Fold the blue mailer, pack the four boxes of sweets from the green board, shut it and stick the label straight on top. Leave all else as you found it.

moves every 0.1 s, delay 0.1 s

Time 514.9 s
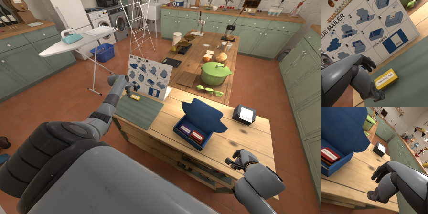C551 R593646279500600500566500575033t517522624i526572624m506572625r487540567e602592173 L442662416500600499455500411071t516497624i528410625m506409625r487460566e434604308 E528552

hold
L506513497t500496500i500504500m500504500
L512525494501500501500t500495500i499505500m500505500
L511525494t500495500i499505500m500505500
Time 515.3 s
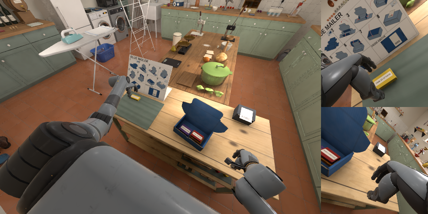C551 R593646279500600500566500575033t517522624i526572624m506572625r487540567e603592173 L445668415500600500454500411063t516493624i527414625m506413625r487460566e436606307 E528552

L506519496t500495500i500505500m500505500
L503513498t500496500i500505500m500505500
L501509499t500496500i500505500m500505500
L500504500t500496500i500505500m500505500
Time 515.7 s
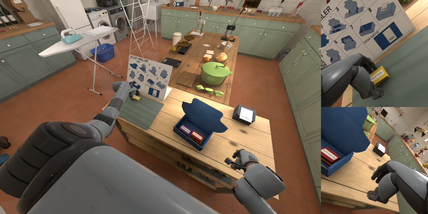C551 R593646279500600500566500575033t517522624i526572624m506572625r487540567e603592173 L446673414500600500455500411052t517488624i527420625m506419625r487460566e438607307 E528552

Lt500496500i500505500m500506500
Lt500496500i500505500m500506500
Lt500496500i500505500m500506500
Lt500496500i500505500m500506500
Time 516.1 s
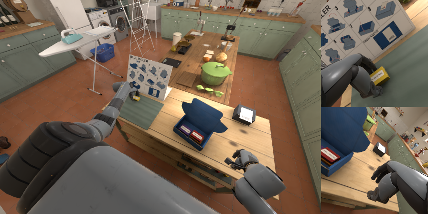C551 R593646279500600500566500575033t517522624i526572624m506572625r487540567e603592173 L446674414500600500455500411041t517484624i526426625m506427625r487460566e438607307 E528552

Lt500496500i500505500m500506500
L500500500t500496500i500505500m500506500
Lt500499500i500501500m500502499
Lt501491499i500503499m500504498r500500499
Lt501482497i500506499m500507497r500500497
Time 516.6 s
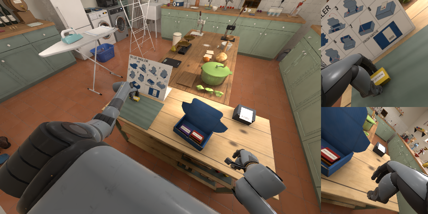C551 R593646279500600500566500575033t517522624i526572624m506572625r487540567e603592173 L446674414500600500455500411037t517483624i526429625m506430625r487460566e438607307 E528552

Lt502477495i499509498m500510496
Lt502479495r500500497
Lt502478495i499511497m500512496r500500497
Lr500500497
Lr500500497
